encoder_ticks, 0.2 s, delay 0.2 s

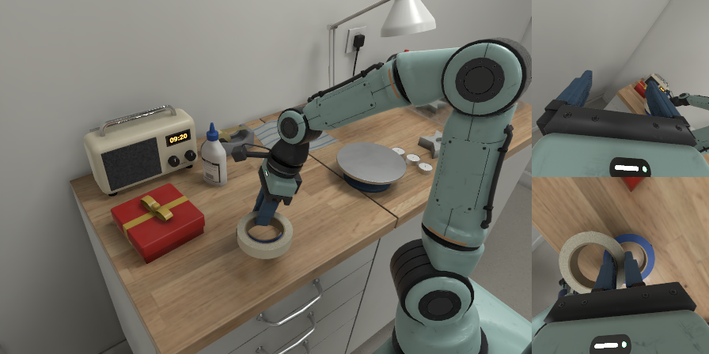R joints 38 -25 -34 128 3 40 127, 41 -497 945, 27 -13 -95, -44 -90 0, 19. L joints -42 -41 -13 132 36 26 135, 227 68 1233, 56 -81 -14, -74 -57 36, 94. Torso joints 283. Camera 399 -19 1510, -48 -63 -61, -81 59 3
2481,1767,1661,3504,2078,2500,3494,19,1567,1577,1905,3548,2454,2348,3581,94,283

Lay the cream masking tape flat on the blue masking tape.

2486,1755,1637,3512,2075,2504,3469,10,1567,1576,1905,3548,2454,2348,3581,94,283
